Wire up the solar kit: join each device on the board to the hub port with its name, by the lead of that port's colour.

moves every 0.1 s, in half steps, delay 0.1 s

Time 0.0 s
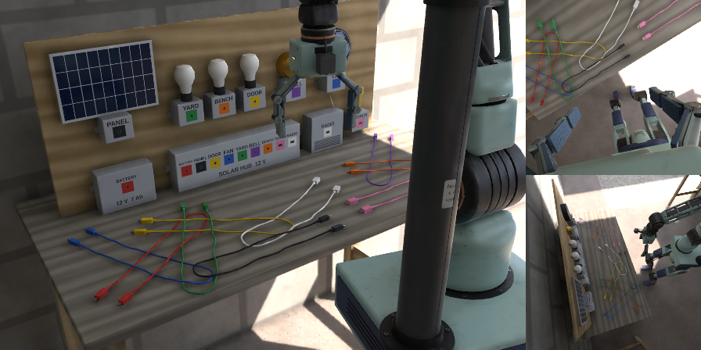C525 R525599507500600500596500528138e560495433

hold
B502498502
B508494506
B515489511
B523483517
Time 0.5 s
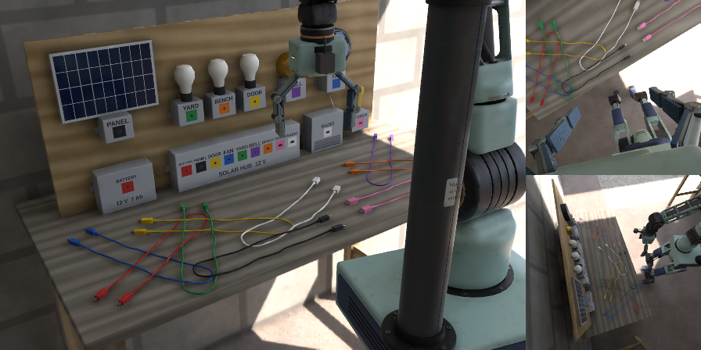C525 R525599509500600500596500530138e561495436

B530477522
B535473526
B540470529
B543469532
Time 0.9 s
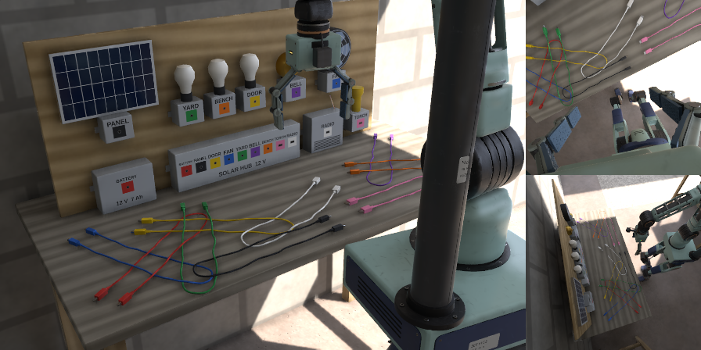C525 R524599523500600500593500537138e565495453

B545467534
B546466534
B546466534
B545468533
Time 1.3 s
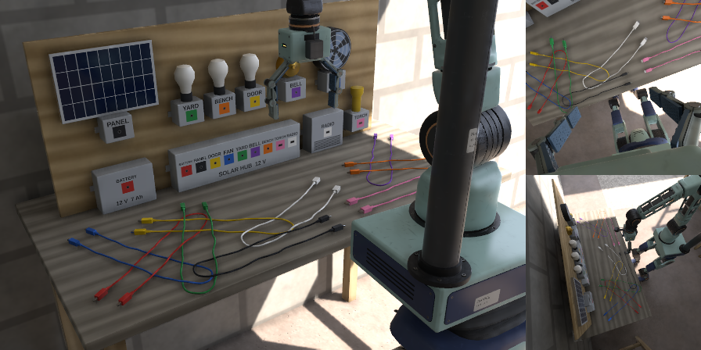C525 R520599541500600500589500546138e568495476

B541470531
B536473527
B531477523
B524482518
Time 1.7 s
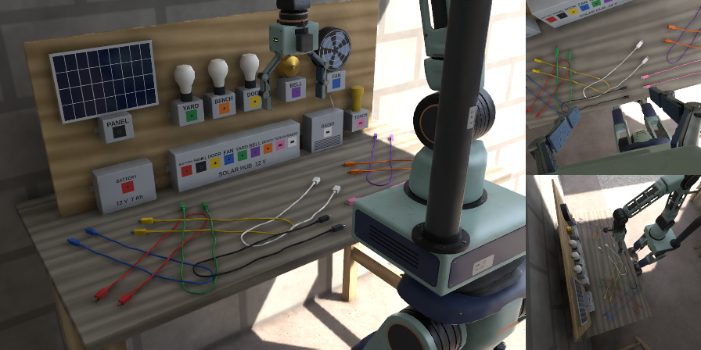C525 R516599556500600500584500554138e569495494

B517487513
B510492507
hold
hold
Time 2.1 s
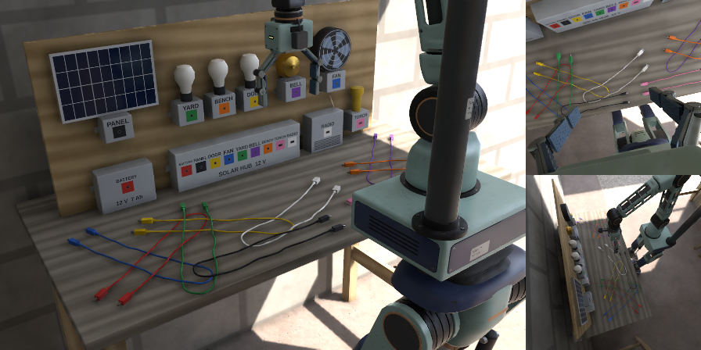C525 R514600561500600500583500556138e569495500

hold
hold
hold
R512514518502492502493
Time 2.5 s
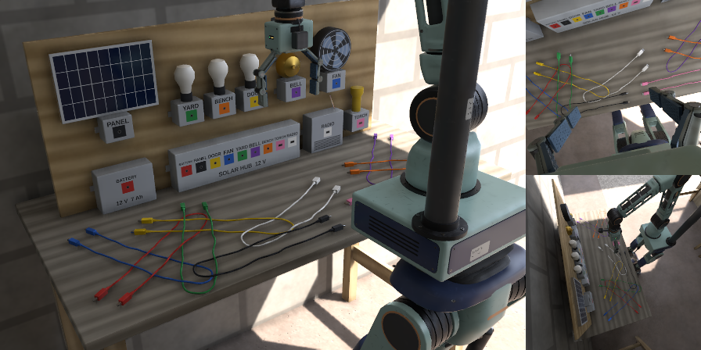C525 R514599560500600500583500556138e569495500

R526528536507484505482
R539542553510476508500
R546550564510470510477
R551554569510468510500
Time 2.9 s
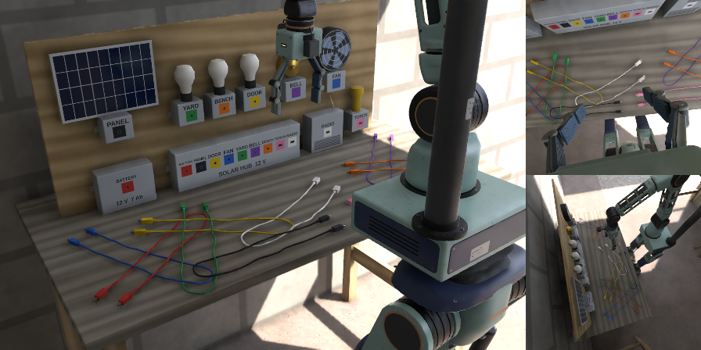C525 R520606569495600505574500567117e570496502

R549554570510468510483
R549552570511468512500
R550554567511468512482
R550554567511468512500
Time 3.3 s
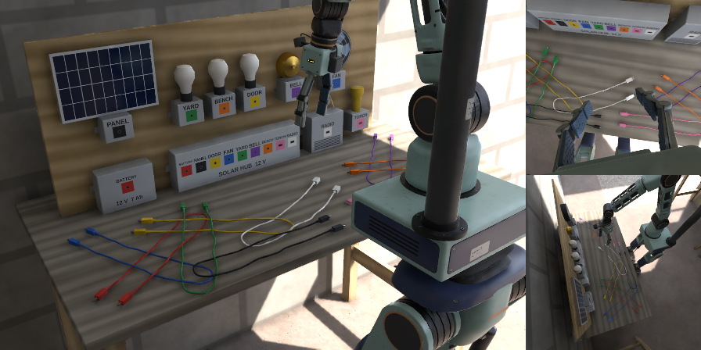C525 R531618585485598509556501583094e569498511

R549552568509468514483
R547552570509468514500
R549554570507468515482
R549554568507466515500
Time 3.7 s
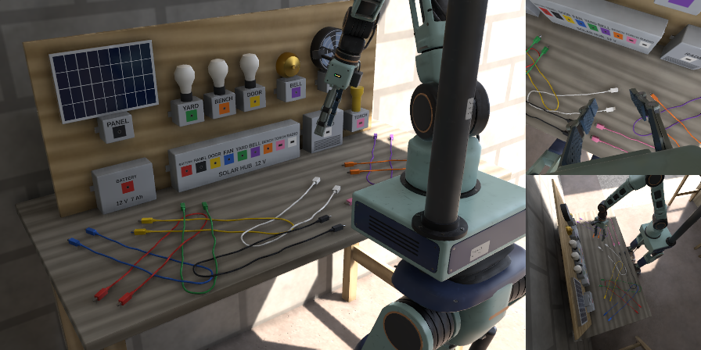C525 R543632601471595509532501595067e576506531

R549552570505466515482
R549552570505468515500
R549552568503468516482
R549554568503468516500
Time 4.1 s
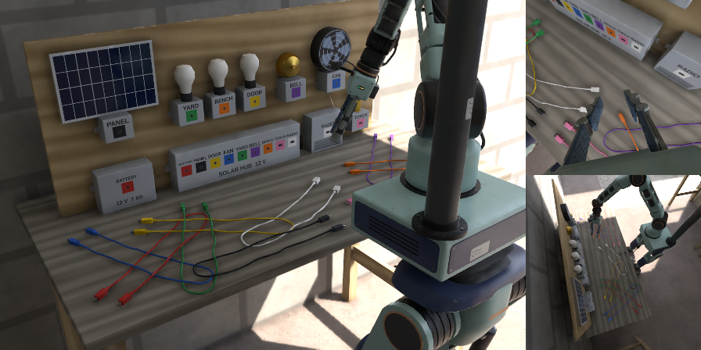C525 R553644617458591502507501600044e588520551

R546550564503470514488
R539542551502476512500
R526528538502484508500
R514514520501492504500
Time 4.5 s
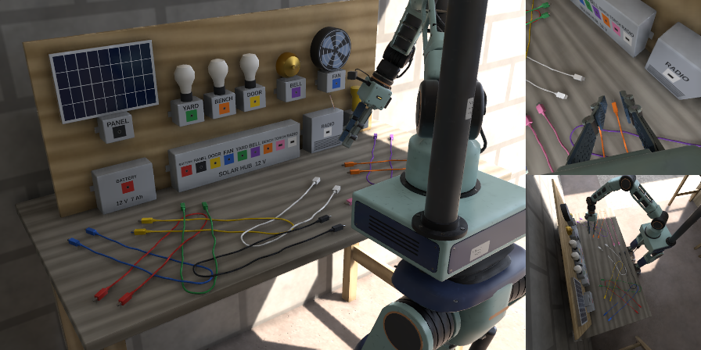C525 R561652627451587494489501599032e596535561

R503504505
hold
hold
hold
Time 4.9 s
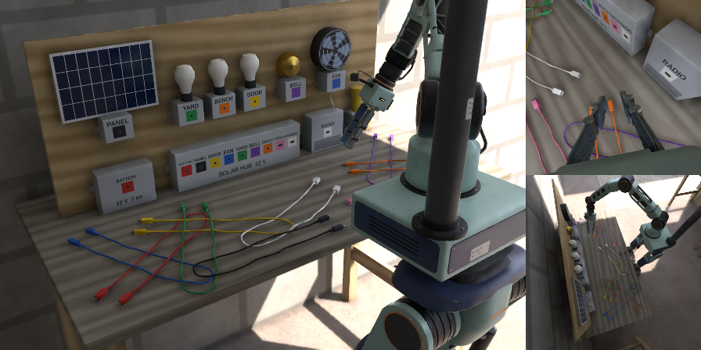C525 R562653629450586493487500599032e598539564

hold
hold
R508526488500500498500
R516550478501500496500
R514558479
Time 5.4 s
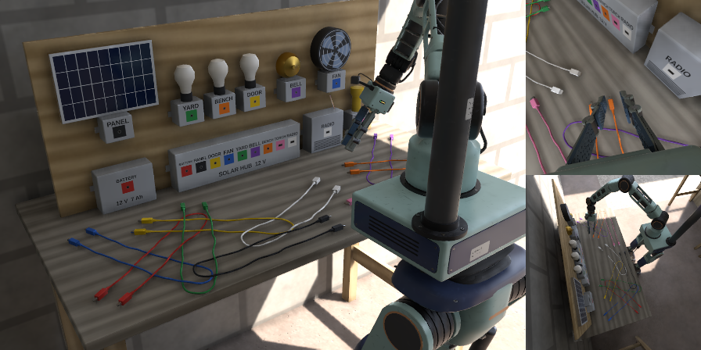C525 R564659627452587493487500599032e599540564

R508548488
R503534495500500498500
R502518500
hold
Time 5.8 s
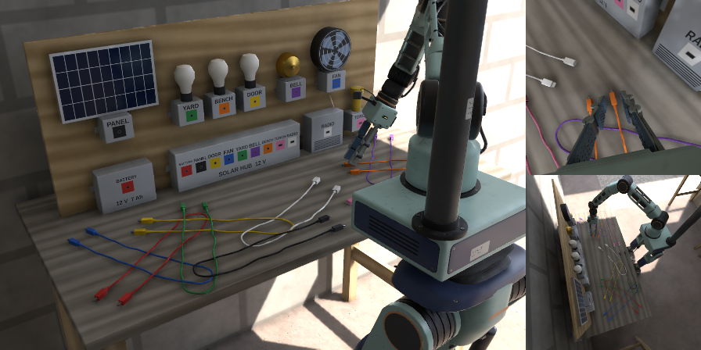C525 R565666625452588494487500599032e600544566

hold
R500500500500500500468
hold
hold
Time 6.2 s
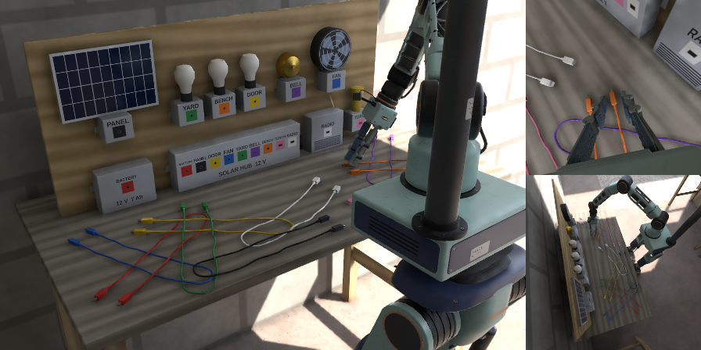C525 R565667625453588494487500599023e600544566

hold
hold
hold
hold
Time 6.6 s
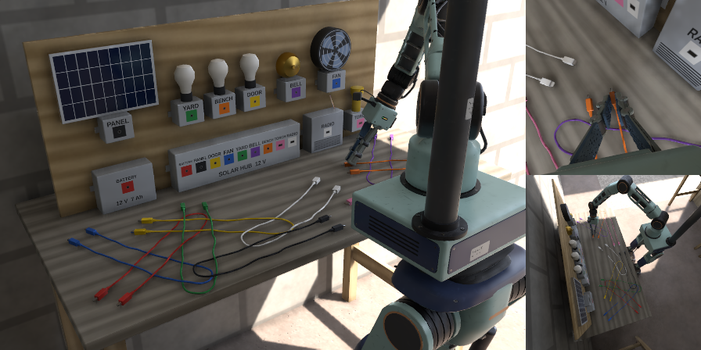C525 R565667625453588494487500599011e600544566

hold
R498472498500504500500
R494440499500508500500
R492410500500510500500
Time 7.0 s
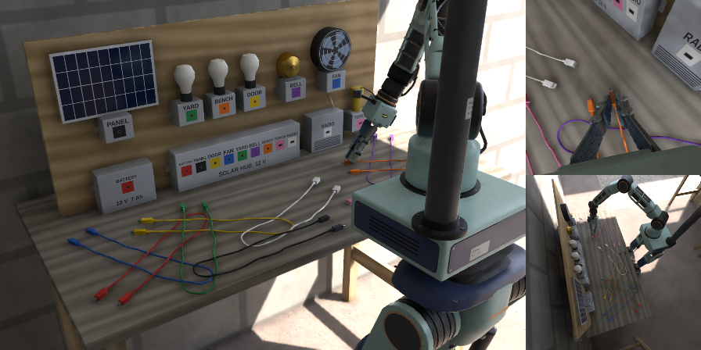C525 R565660625452588496490500599011e599539563

R485400497498514500500
R474398493498520502500
R461406490500528502500
R450432484500534500500
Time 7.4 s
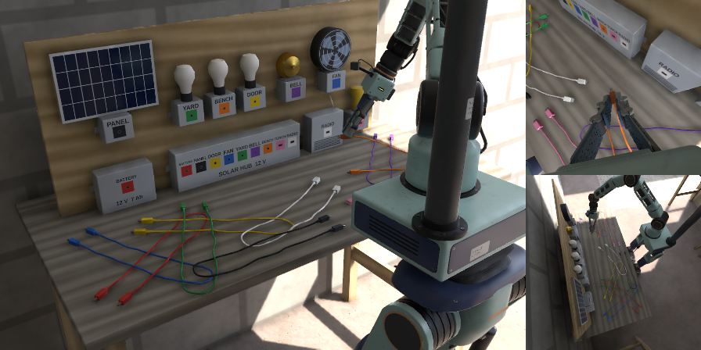C525 R559639624452587503506499600011e596523552

R441462481498536500500
R437484480498536502500e460460463
R434494479500536502500
R434498479500538502500
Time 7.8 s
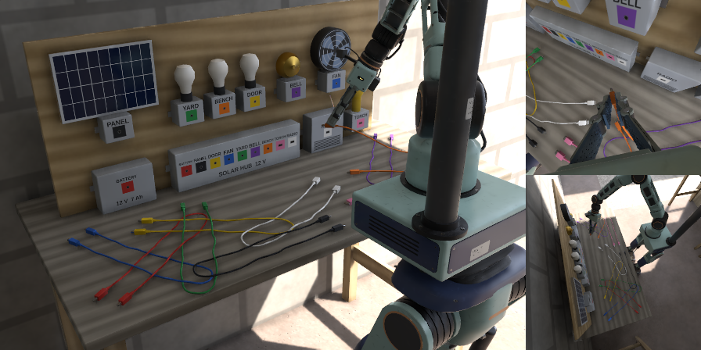C525 R546633619454587516533500594011e587513543

R436498478500538500500
R436496478500538500500
R434496479500538500500
R435498483500538502500
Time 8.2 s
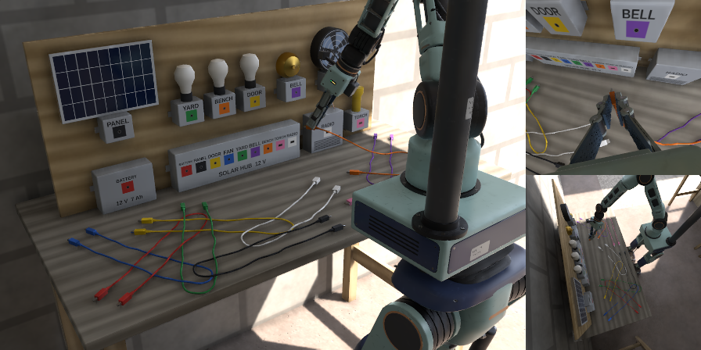C525 R531633614460587529559500581011e578508536

R431498490500538502500
R422498500500536500500
R417498513500536500500e401510477
R429498523500528500500e413516485
